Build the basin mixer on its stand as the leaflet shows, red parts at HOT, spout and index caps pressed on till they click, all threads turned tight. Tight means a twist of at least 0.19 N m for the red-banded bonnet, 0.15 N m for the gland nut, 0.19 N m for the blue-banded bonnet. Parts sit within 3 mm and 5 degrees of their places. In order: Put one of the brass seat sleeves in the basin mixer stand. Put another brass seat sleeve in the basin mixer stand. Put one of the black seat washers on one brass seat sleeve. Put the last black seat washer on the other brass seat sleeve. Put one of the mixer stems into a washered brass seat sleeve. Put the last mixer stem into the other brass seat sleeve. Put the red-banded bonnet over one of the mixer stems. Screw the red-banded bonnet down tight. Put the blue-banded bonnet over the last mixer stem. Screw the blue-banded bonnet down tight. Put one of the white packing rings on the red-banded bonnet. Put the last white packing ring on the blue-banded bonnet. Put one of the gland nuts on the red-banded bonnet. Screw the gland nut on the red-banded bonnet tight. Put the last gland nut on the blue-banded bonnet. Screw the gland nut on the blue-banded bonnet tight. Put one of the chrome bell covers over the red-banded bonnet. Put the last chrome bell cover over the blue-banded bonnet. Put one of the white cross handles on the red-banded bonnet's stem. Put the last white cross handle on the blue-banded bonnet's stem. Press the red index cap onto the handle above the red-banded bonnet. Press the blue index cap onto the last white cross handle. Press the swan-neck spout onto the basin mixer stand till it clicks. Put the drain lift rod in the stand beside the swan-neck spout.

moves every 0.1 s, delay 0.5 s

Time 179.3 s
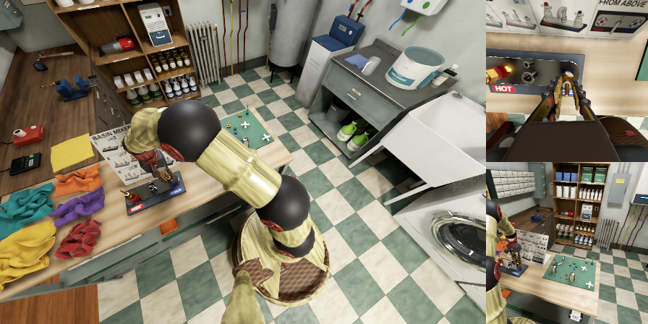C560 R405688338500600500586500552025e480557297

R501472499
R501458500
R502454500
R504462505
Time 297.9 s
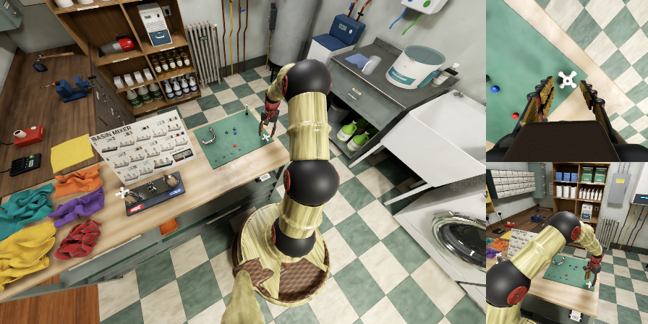C560 R539700417499600499595500468058e539562336

hold
R500498499500500500473
hold
Re498498506
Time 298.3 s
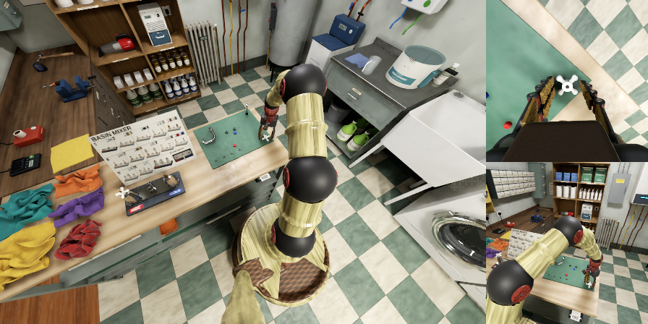C560 R539707417499600500595500468058e539567339

hold
hold
hold
hold
hold
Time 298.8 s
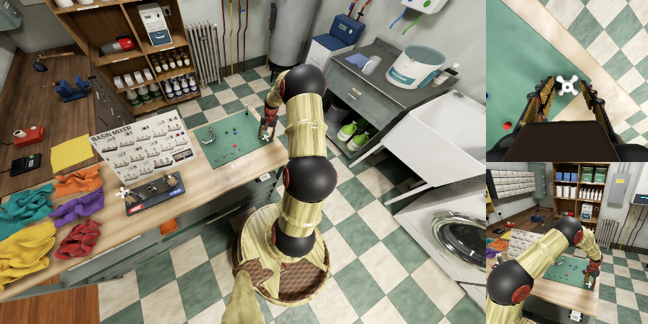C560 R539707417499600500595501468058e539567340

hold
hold
hold
hold
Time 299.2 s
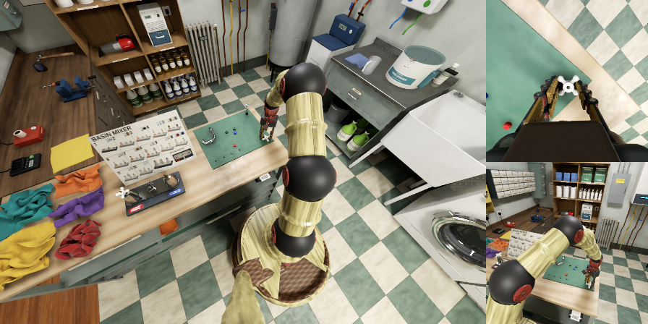C560 R539708417499600500595501468040e539567340

R491491493
R480484487
R465478479
R454477471
R448476468500500500500
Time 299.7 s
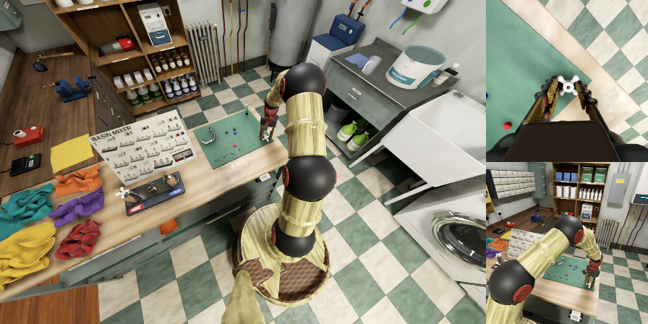C560 R539708417499600500595500468039e539567340

R447477467
R448479468
R448480468
R447480468
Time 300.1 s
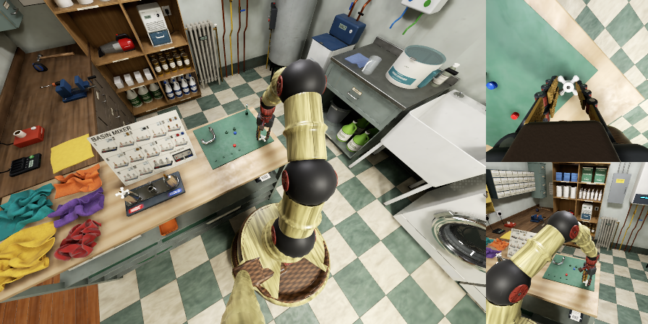C560 R530702412499600500595501468039e535561335

R447480468
R448481467
R448482468
R447483468
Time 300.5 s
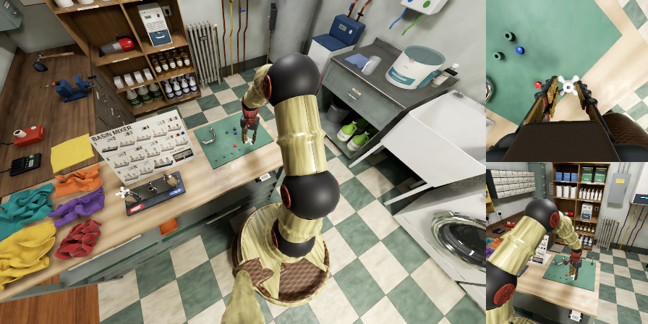C560 R508693399500600501595500468039e525553323

R447483467
R447483468
R447483468
R447485468499499500500
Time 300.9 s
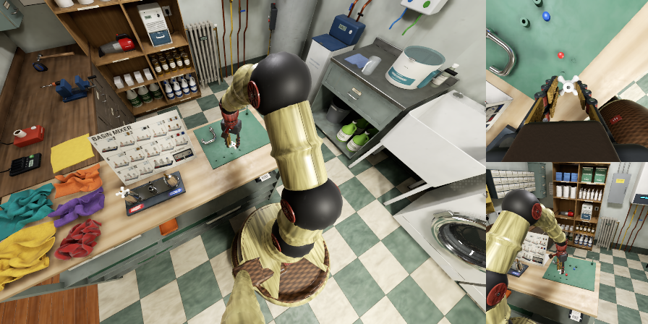C560 R484685385500600501595500468039e517547312

R447486467
R446486468500500501500
R447487468
R447488467
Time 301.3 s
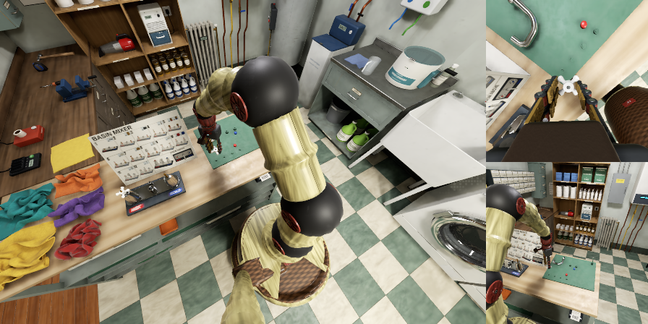C560 R461678371500600501595500468039e510544304

R446490467
R448492469
R453494472
R466496479
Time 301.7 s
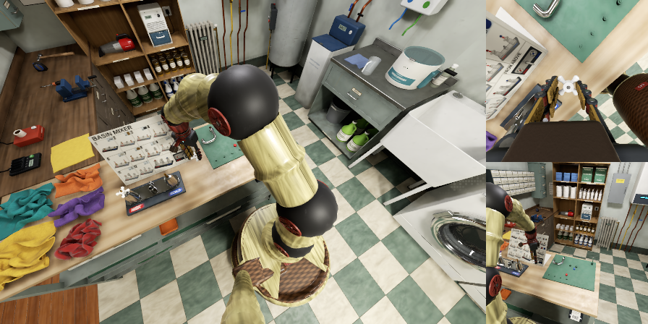C560 R437672358501600501595500469039e501544298

R480497487
R493498494
hold
hold
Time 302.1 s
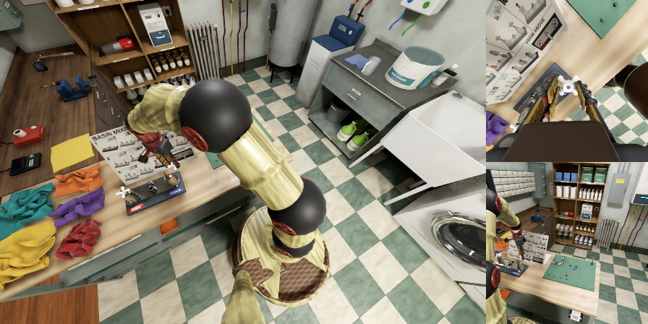C560 R414668344501600501595500468039e491547294

hold
hold
hold
hold
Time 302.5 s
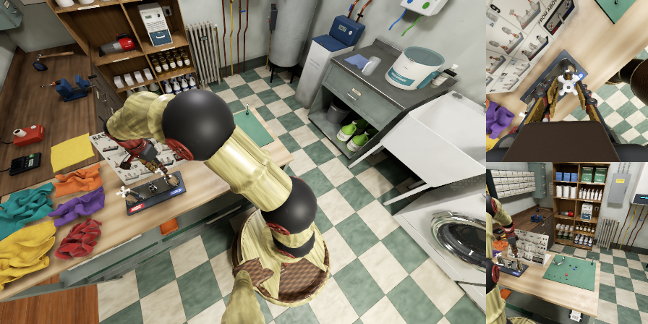C560 R404668338500600501595500468039e486549293

R503498500
hold
hold
hold
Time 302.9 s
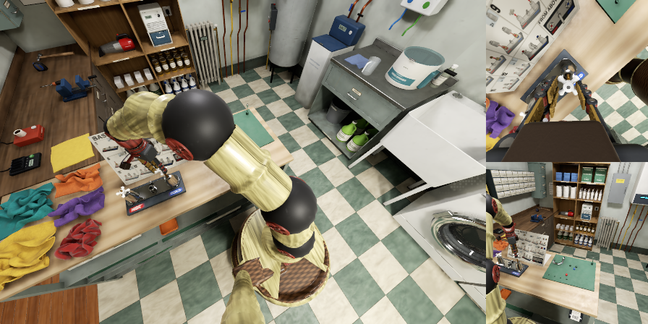C560 R404668338500600500595500468039e486549293

R501507499
R501515498
R502516498
R501510499
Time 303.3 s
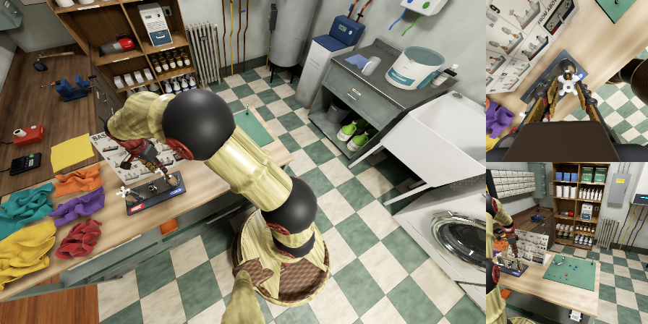C560 R404668338500600500595500468039e486549293

R502506500
R502504500
hold
R501499499
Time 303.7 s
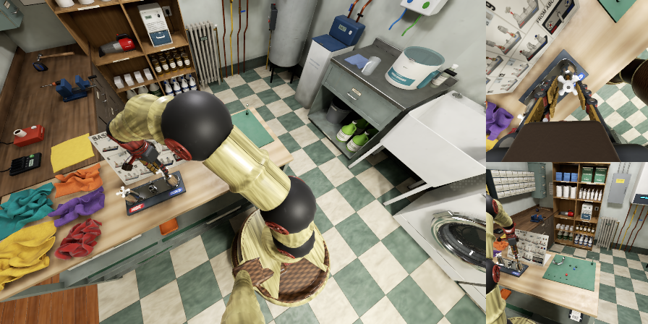C560 R404671338500600500595500468039e484551294

hold
hold
R502503499
R502509499
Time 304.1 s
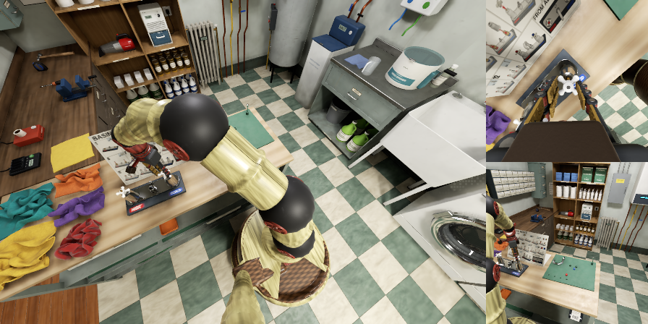C560 R404676338500600500595500468039e483552294

R502511499
R501509500
R501506499
R502504499
